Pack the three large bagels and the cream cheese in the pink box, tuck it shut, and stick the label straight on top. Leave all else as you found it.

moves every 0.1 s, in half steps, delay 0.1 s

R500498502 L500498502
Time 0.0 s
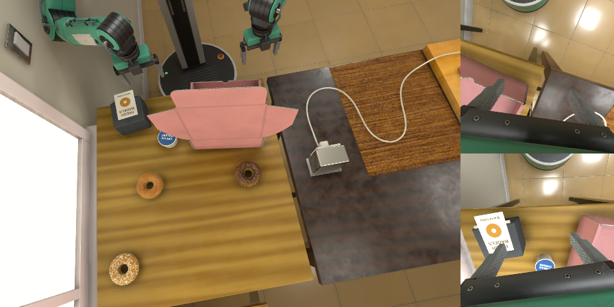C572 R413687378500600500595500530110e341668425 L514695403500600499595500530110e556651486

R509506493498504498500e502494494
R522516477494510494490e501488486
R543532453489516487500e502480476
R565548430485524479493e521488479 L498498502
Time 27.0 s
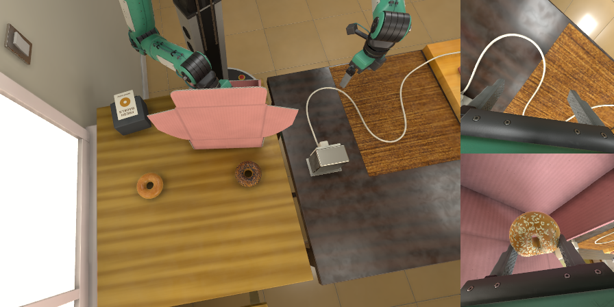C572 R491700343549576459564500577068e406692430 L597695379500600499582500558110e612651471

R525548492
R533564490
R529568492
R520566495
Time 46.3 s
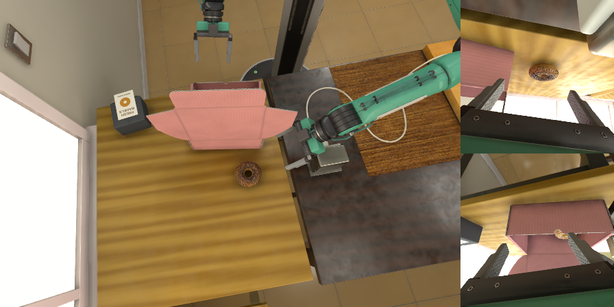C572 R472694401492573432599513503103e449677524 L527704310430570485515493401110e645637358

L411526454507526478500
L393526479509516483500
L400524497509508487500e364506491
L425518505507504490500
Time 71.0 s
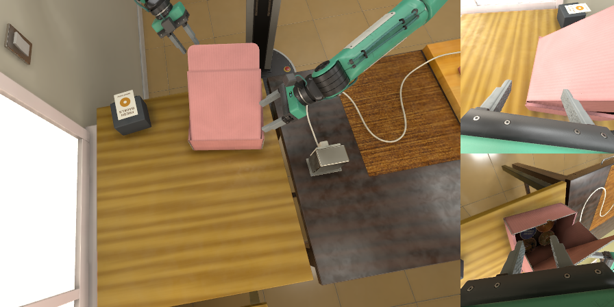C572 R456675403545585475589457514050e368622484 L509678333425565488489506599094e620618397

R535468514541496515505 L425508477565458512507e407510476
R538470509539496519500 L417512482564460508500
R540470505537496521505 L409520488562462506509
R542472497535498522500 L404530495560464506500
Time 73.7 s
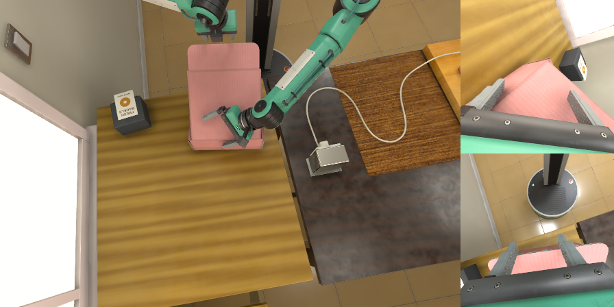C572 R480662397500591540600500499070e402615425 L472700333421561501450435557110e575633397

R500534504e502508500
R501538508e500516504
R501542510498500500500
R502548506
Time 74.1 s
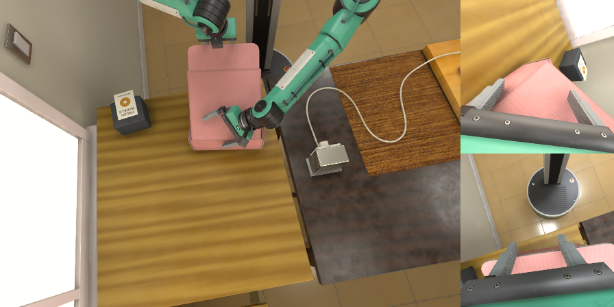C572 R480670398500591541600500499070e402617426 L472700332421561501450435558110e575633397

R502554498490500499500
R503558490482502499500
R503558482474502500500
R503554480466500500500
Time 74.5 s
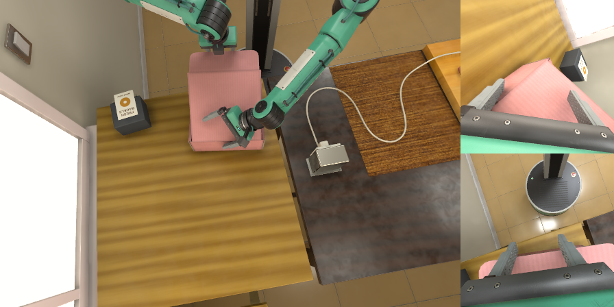C572 R480680399500594535600500499070e401621428 L473700332421561500450436558110e575633397

R502550474460500499500e491528519
R502546468458500499500
R501542460454502501500
R501536454448502500500
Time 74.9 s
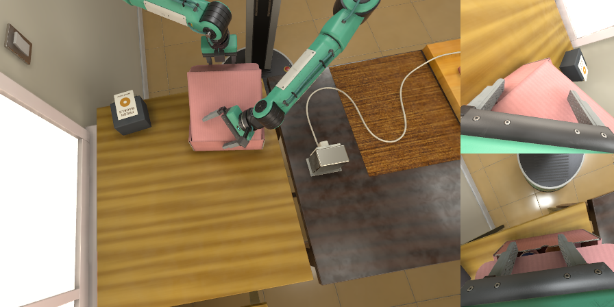C572 R480692392500600506600500499070e399627432 L473700332421562500450436558110e575633397

R501526460454500501500
R502516472466500500500
R503502492
R501488516500500500500
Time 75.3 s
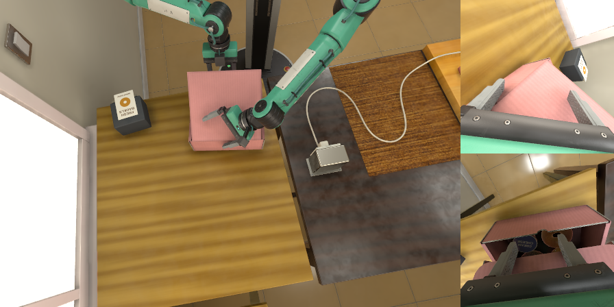C572 R480697385500597476600500499070e397630436 L472700332421562500450436558110e575633397

R501472538510500501500
R500456556516500501500e490478499
R502442562518500501500e488470497
R502432554518500501500e488468495
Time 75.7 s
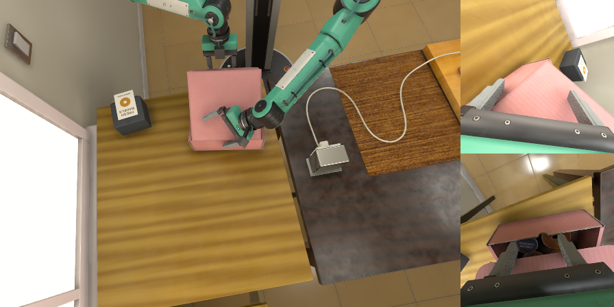C572 R480691393500599483600500499070e394625436 L472700332421562501450435558110e575633397

R501436538514500499500
R502448522510500501500
R503468510506500500500
R504486504504500500500
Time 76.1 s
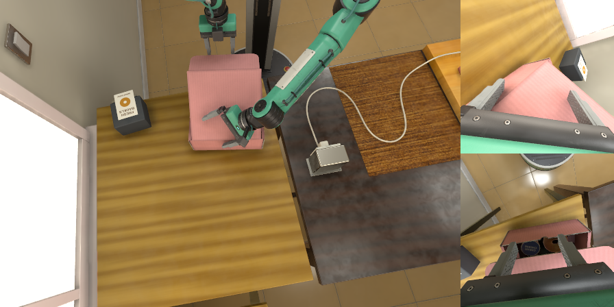C572 R480679400500600492600500499070e393621435 L472700332421562501450435558110e575633397

hold
hold
R502496502
R502490500 L504498506498502500500
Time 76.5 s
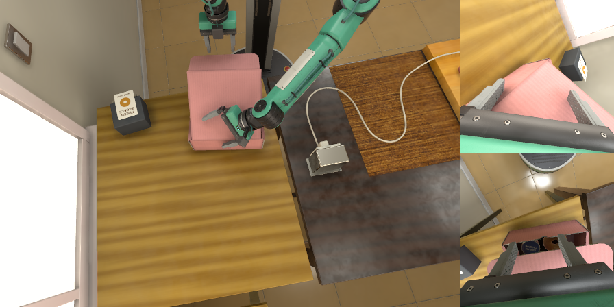C572 R480678399500600493600500499070e393621435 L472700332421561501450435557110e575633397

R502482494 L503498508496504500500
R502478478 L503498508496502500500
R502480464 L504496506496502500500
R501490456
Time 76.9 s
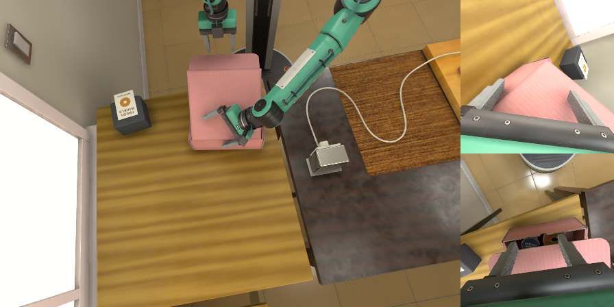C572 R480675396500600493600500499070e394619433 L472700333421562500451437560110e576633397

R501502456 L504496502
R502520466 L504498502
R503534480 L504498504498502502500
R503544488 L504498506494504502500
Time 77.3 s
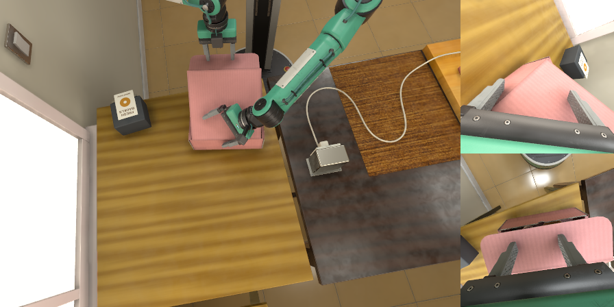C572 R480677387500600493600500499070e397621431 L472700333421562501452437561110e576633397

R503548490e510516497 L504500506492506499500
R503550486 L505500508490508499500
R501548486 L505500508490508499500
R501550492 L505502510488510501500
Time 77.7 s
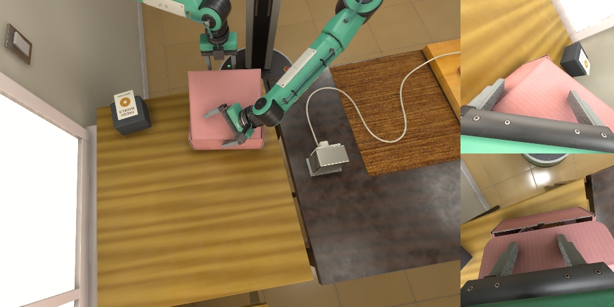C572 R480688385500600493600500499070e399625431 L473700334421562500455442567110e578634397

R502548498 L505504512484514501500e500502502
R502548504 L507508515478516498500
R501544508 L507508517476518498500
R501536508 L507510515480516499500
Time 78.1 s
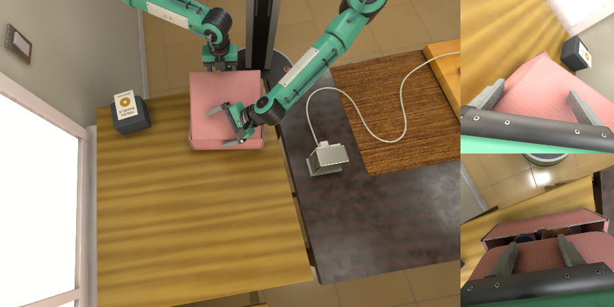C572 R480698385500600493600500499070e400630433 L474701336421561500462451578110e581634397

R502522504 L505506508488510499500
R502510502
hold
hold
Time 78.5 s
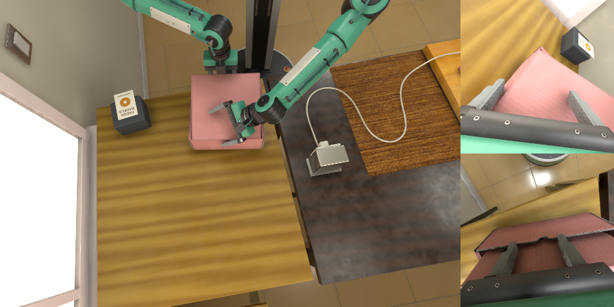C572 R480703386500600493600500499070e400631433 L474702337421561501467456584110e581635397

hold
R503492518 L503504508492506499500
R499486542 L505508512482514499500
R486472565e466486524 L509514517470524498500
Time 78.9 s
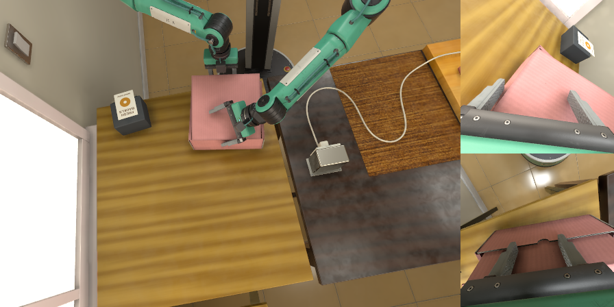C572 R480702390500600493600500499070e399631435 L475702338421561501471461587110e582635397

R470462580e451478537 L513516519462530499500
R467462566e455480537 L513514515466526500500
R473472544e468482528 L509510511476518500500
R485484521 L506508506488510499500
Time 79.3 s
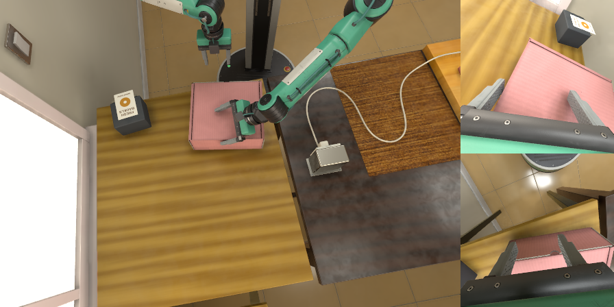C572 R474695403500600492600500499070e389627442 L477705340421561501487482598110e585638399

hold
hold
hold
hold
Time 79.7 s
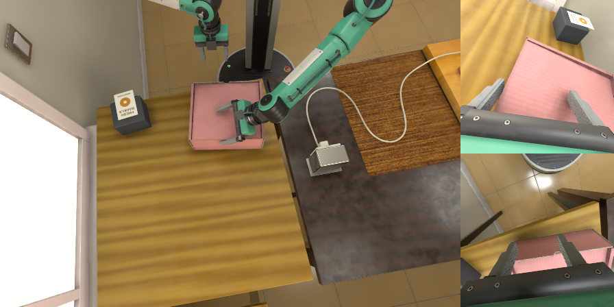C572 R473694404500600493600500499070e389626443 L477705340421561502489483598110e585638399

hold
hold
R500498500
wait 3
R486500497492492501500 L504494502
R464502494482482503493 L506484498
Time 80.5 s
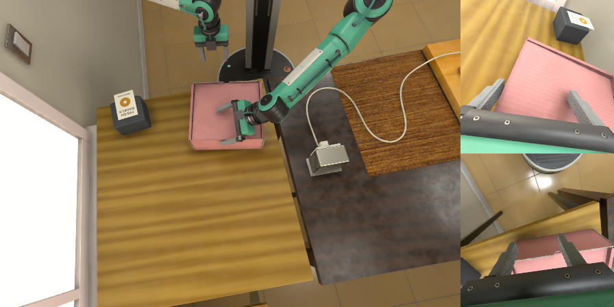C572 R473694403500600492600500500070e388626444 L477705340421561502489483598110e585638399

R437502490472468504500 L509466493498498500500
R415504486461458507494 L513452489500498500500
R403504483457454513500 L517446489502498500500
R401504481455452517495 L519446489502498500500
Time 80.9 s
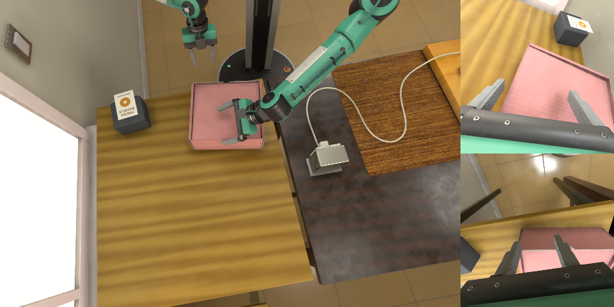C572 R457696400500595470597507524057e375621460 L479698338421562501488483598110e589633396

R403502479456454521500 L530456496502498500500e527470488
R403502481456454525495 L542464501
R405502481458456527500 L550474507502500500500
R403502483458458531494 L551482516
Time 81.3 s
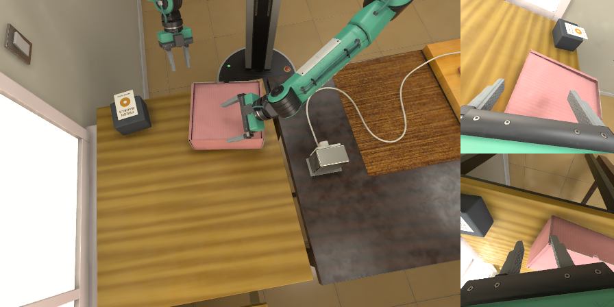C572 R436697396502581441580534549047e367615481 L486689337421562501487482597110e598627395

R401500483457462535500e486476561 L553488520
R403502483459464537495 L553490518
R405504483461466539500 L553490516
R407510486463470540496 L551490518
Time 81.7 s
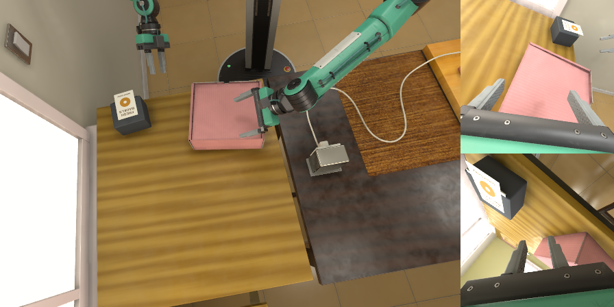C572 R414698392503561421552567553036e364610494 L496687340421562501487481597110e611626397

R407516486465474542500e500516526 L549490517
R413522486467476542494e503526516 L549490517
R413532488467476542500e506532498 L547492515
R413540486469478540500 L545492515502502502500
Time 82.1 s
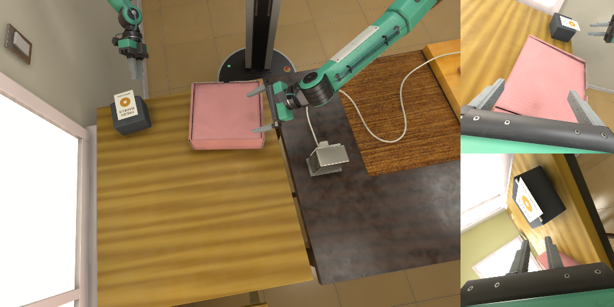C572 R394702389505541409518589541026e364615498 L507685343421562501487481597110e621624399

R431536489476482532500
R454528495484488525500 L500500502
R476514498491494515500 L488500499
R492504499
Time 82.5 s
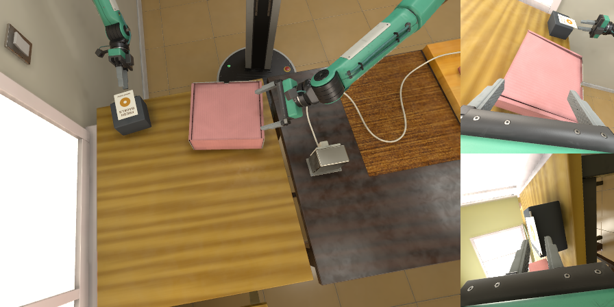C572 R380710387508528404493596527026e366621495 L510685344421561502488480597110e622625400

hold
hold
hold
hold
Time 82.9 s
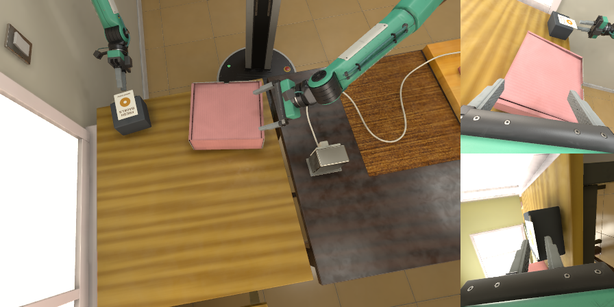C572 R379710387508527404492596527026e366621494 L510685344421561502488480597110e622625400

R502498502
L500498500
hold
hold
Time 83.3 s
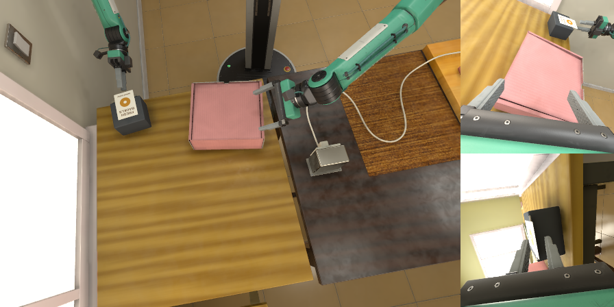C572 R379710386508527404492596527026e366621494 L509685344421561502488480597110e622625400

R506496494
R509496485
R514494471
R518494465498502500494
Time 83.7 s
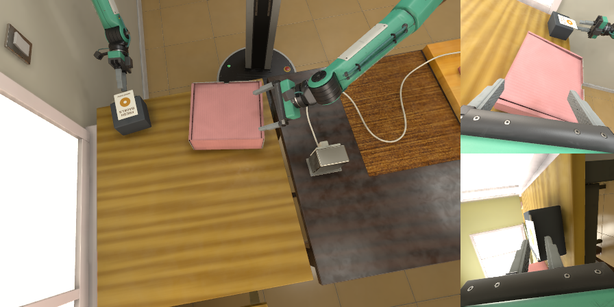C572 R380710384508527404492596527026e367622493 L509685344421561502488480597110e622625400

R516492473
R509490487500500500500
R504490496
R502494500500500500480
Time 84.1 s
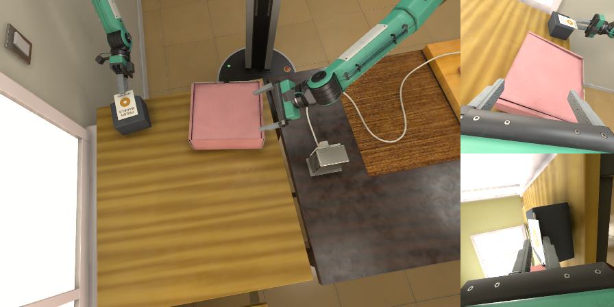C572 R383709379508527404492596526020e367623491 L509685344421561502488480597110e622625400

hold
hold
R502496500
hold
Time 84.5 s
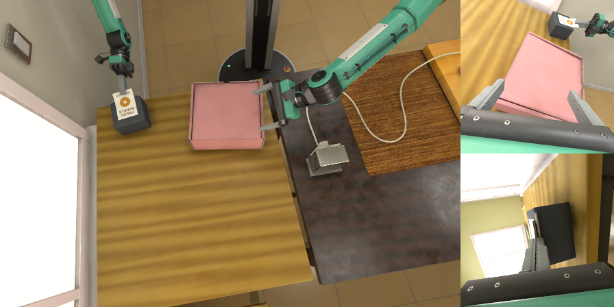C572 R383709379508527404492596526000e367624491 L509685344421561502488480597110e622625400

hold
hold
R502486502
R502472506
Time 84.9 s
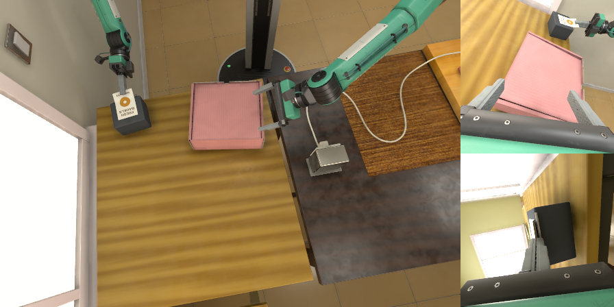C572 R383708379508527404492596526000e367623492 L509685344421561502488480597110e622625400

R499448510
R501424514
R513402513
R532396506500502500500
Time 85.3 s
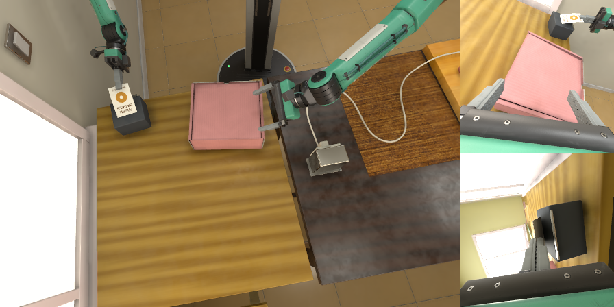C572 R382699380508527404492596527000e365617496 L509685344421561502488480597110e622625400

R571422495500506498500
R607460485502508496500
R624482478502508496500e507530454 L502500500
R626488477502508498500
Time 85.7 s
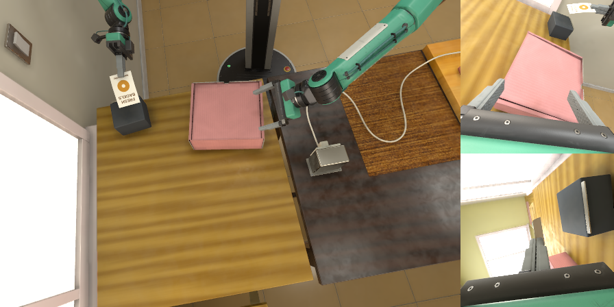C572 R396683379504528404495596527000e364611499 L509685344421561502488480597110e622625400

R624492478502510498500
R623496482502510498500
R626494481504510500500
R624496478506510500500e545562405
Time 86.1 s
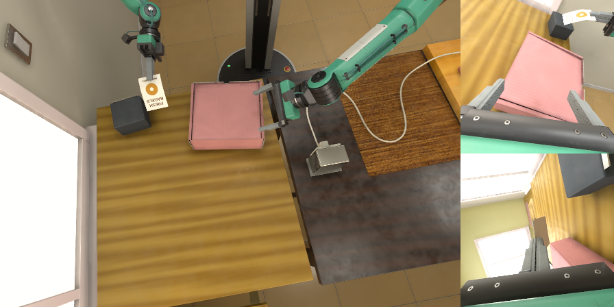C572 R426682374497530405499595530000e369625481 L509685344421561502488480597110e622625400

R624500478506510500500e555562400
R624502480506510502500e567564398
R623504482508512503500e577564399
R625504483510512505500e591564398
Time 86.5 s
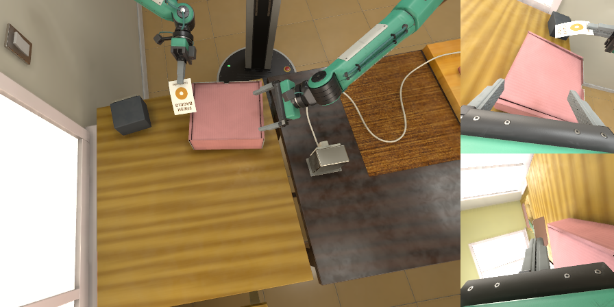C572 R452682369490534407500594534000e383638460 L509685344421561502488480597110e622625400

R624504480510510505500e601560405
R614504482510510505500e604550415
R591504488508508503500e589536436
R563502492504506502500
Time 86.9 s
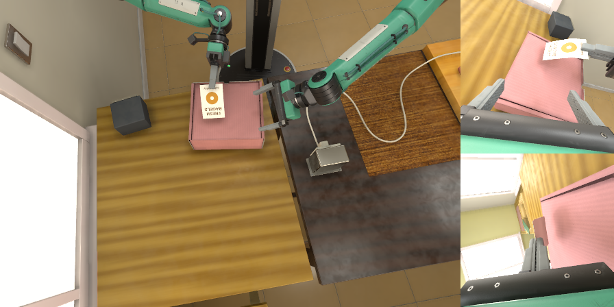C572 R477684364481540410500591541000e403649442 L509685344421561502488480597110e622625400

R528500498
hold
R498498502500500500500
R498498502
